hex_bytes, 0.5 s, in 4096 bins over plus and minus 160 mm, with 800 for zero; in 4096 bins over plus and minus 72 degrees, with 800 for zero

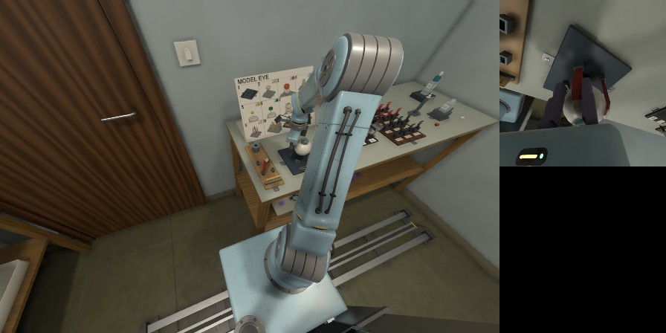R 197 517 559, 2 100 0, 42 -1 91, 26. Base. Camera 601, 0 78 63, 100 0 0

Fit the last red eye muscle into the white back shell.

8088036998008007F9A2C800800800
